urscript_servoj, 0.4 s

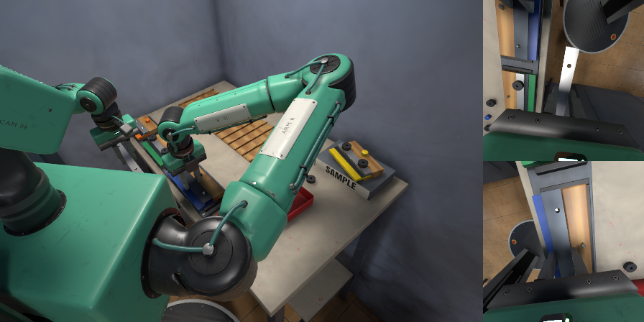R joints 107 25 -106 126 -83 74 48, 400 -43 48, 0 1 -100, 77 -64 0, 31. L joints 92 43 -79 131 99 -98 -41, 406 146 118, 0 0 -100, -77 64 0, 21. Torso joints 550. Base. Camera -114 -359 652, 70 21 -68, 21 -97 -9
servoj([1.8623, 0.4331, -1.8514, 2.2044, -1.4517, 1.2866, 0.8459]) # right
rq_move(182) # right
servoj([1.6143, 0.7552, -1.3836, 2.2895, 1.7362, -1.7159, -0.7143]) # left
rq_move(206) # left
set_torso([0.550])
set_base([0.000, 0.000, 0.0000])

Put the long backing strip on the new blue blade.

servoj([1.8682, 0.4352, -1.8435, 2.2036, -1.4397, 1.2929, 0.8420]) # right
rq_move(148) # right
rq_move(227) # left
set_base([0.000, 0.000, 0.0003])
